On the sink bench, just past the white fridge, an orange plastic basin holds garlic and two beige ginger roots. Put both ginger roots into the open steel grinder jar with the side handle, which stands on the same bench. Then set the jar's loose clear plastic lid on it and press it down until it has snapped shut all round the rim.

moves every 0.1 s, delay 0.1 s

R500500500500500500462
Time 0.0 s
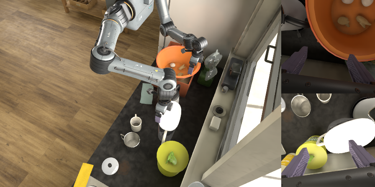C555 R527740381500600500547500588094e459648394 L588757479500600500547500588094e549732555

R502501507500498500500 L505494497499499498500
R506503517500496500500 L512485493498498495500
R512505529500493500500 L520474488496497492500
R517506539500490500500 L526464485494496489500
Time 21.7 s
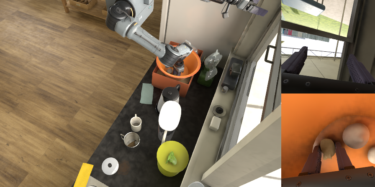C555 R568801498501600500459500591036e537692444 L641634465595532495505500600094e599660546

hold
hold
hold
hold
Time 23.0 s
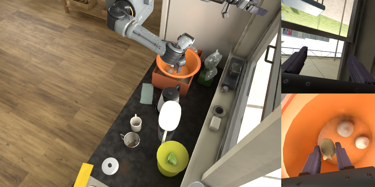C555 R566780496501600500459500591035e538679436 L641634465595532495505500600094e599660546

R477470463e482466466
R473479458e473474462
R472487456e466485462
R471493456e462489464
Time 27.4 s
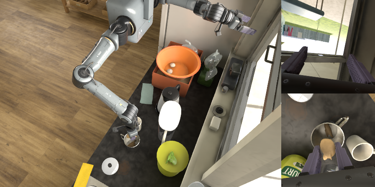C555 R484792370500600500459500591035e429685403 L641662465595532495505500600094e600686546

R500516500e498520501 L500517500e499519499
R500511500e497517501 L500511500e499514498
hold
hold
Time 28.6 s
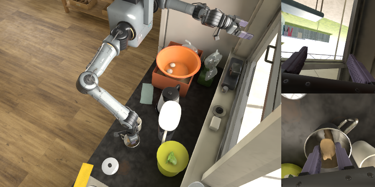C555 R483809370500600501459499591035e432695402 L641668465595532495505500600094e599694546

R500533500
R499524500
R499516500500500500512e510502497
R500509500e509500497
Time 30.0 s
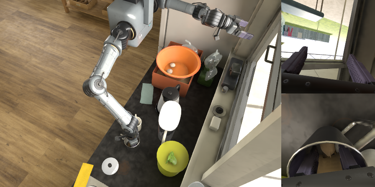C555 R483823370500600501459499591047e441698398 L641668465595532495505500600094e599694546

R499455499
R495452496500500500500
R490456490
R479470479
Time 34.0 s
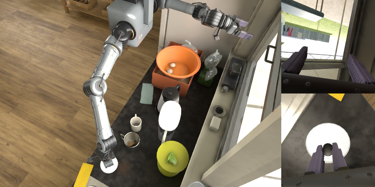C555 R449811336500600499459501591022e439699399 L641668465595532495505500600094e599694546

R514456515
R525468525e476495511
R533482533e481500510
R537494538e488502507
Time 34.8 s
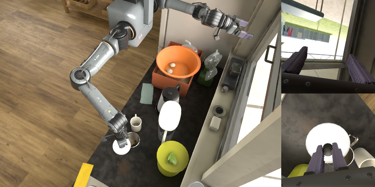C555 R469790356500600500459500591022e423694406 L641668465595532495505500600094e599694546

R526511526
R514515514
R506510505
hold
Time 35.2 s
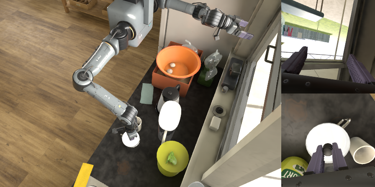C555 R483794370500600500459500591022e427694404 L641668465595532495505500600094e599694546

hold
R500504500
R501507500
R501508500
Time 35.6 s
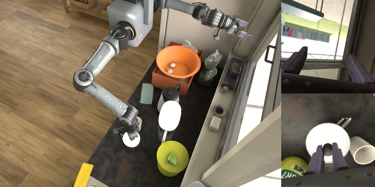C555 R484796370500600500459500591022e427694404 L641668465595532495505500600094e599694546

R500508500
R500509500
R500509500
R500509500
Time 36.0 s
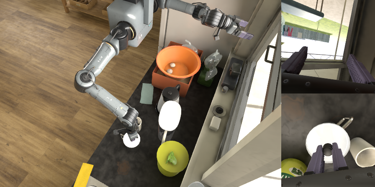C555 R484799370500600500459500591022e429694403 L641668465595532495505500600094e599694546

R499511500
R499512500
hold
hold
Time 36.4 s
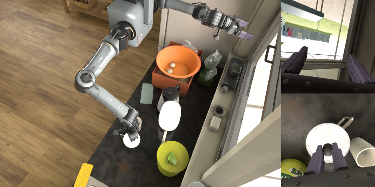C555 R484800370500600501459499591023e429694403 L641668464595532495505501600094e599694546

R499507500
R499502500
R499498500
R500495500
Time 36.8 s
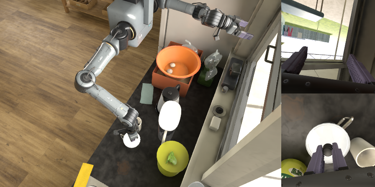C555 R484800370500600500459500591023e429694403 L641668465595532495505500600094e599694546

hold
hold
hold
R500501500
R500503500500500500514
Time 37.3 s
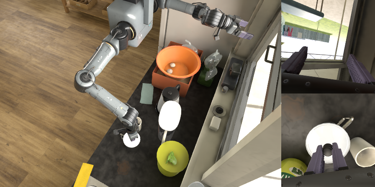C555 R484799370500600500459500591023e429694403 L641668465595532495505500600094e599694546

R500503500
hold
hold
R499499500500500500540
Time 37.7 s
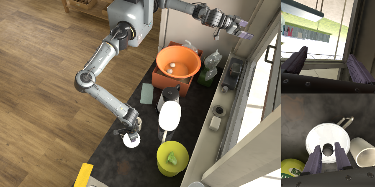C555 R484800370500600500459500591037e429694403 L641668465595532495505500600094e599694546

R499491500500500500540
R500480500500500500540
R500467499500500500529
R500458500e489501508
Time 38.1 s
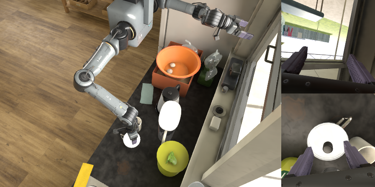C555 R484795370500600500459500591077e427694404 L641668465595532495505500600094e599694546

R500456500
R500459500e494496503
R500469500e498488501 Le500498500
R500480500e500485500 Le500499500
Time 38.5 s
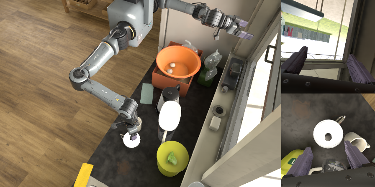C555 R484776370501600500459501591077e423693406 L641668465595532495505500600094e599694546

R500491501e502490500
Re501498499
hold
hold
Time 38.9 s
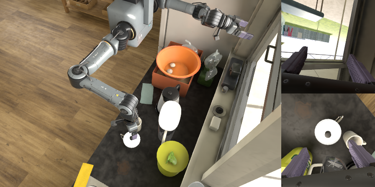C555 R484771370500600500459500591094e423689406 L641668465595532495505500600094e599693546

hold
hold
hold
hold
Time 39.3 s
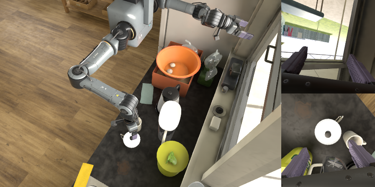C555 R484771370500600500459500591094e423689406 L641668465595532495505500600094e599693546

hold
hold
hold
hold
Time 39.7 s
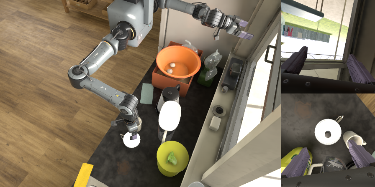C555 R484771370500600500459500591094e423689406 L641668465595532495505500600094e599693546

hold
hold
hold
hold
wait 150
done
